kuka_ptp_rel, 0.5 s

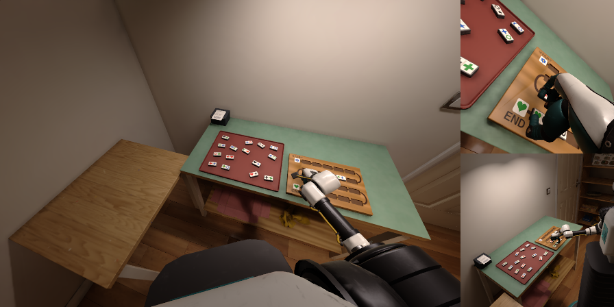R joints -16 39 102 12 -55 46, 378 -461 56, 1 1 -100, 88 -48 0, 20, tips 17 22 107, 17 71 108, 6 43 70, -10 40 62, -21 40 56. Torso joints 443. Base. Camera 66 -23 744, 65 -14 -75, -21 -98 0

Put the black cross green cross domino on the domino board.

PTP_REL {A1 13.88, A2 -20.89, A3 -4.34, A4 -12.59, A5 -8.13, A6 -13.91}
GRIP(20.2)
SET_middle({middle_x 0.0, middle_y 0.3, middle_z 1.1})
SET_ring({ring_x 0.1, ring_y 0.0, ring_z 1.2})
SET_little({little_x -0.3, little_y 0.2, little_z 1.2})
